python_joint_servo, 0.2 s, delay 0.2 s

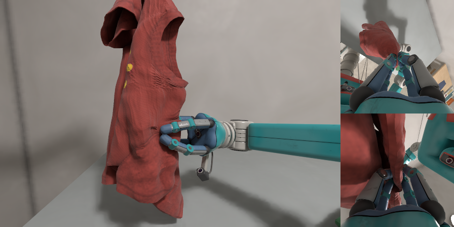R joints 63 22 -61 57 -14 84 36, 427 25 246, -58 80 17, -50 -51 70, 0, tips 0 -4 123, 10 0 126, 0 9 127, -6 0 124. L joints 132 48 -84 85 -65 85 74, 462 64 513, 39 -15 -91, 92 15 37, 1, tips 0 6 124, 7 0 128, 0 -8 125, -9 0 125. Torso joints 463. Base. Head 3 8. Camera 169 5 317, 99 5 -14, 5 -100 0
right.servo_j([1.099, 0.391, -1.072, 0.998, -0.245, 1.468, 0.634])
right.gripper.move(0.000)
right.move_thumb(0.000, -0.004, 0.123)
right.move_index(0.010, 0.000, 0.126)
right.move_middle(0.000, 0.009, 0.127)
right.move_ring(-0.006, 0.000, 0.124)
left.servo_j([2.298, 0.835, -1.465, 1.477, -1.127, 1.477, 1.284])
left.gripper.move(0.001)
left.move_thumb(0.000, 0.006, 0.124)
left.move_index(0.007, 0.000, 0.128)
left.move_middle(0.000, -0.008, 0.125)
left.move_ring(-0.009, 0.000, 0.125)
torso.move(0.463)
base.move(0.000, 0.000, 0.000)
head.move(0.052, 0.140)

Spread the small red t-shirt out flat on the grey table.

right.servo_j([1.112, 0.467, -1.082, 1.085, -0.269, 1.401, 0.676])
right.move_thumb(0.000, 0.025, 0.100)
right.move_index(-0.033, 0.000, 0.085)
right.move_middle(0.000, -0.036, 0.083)
right.move_ring(0.033, 0.000, 0.086)
left.servo_j([2.294, 0.847, -1.466, 1.467, -1.122, 1.485, 1.288])
left.gripper.move(0.000)
left.move_thumb(0.000, -0.024, 0.099)
left.move_index(-0.042, 0.000, 0.084)
left.move_middle(0.000, 0.032, 0.086)
left.move_ring(0.031, 0.000, 0.085)
head.move(0.052, 0.142)
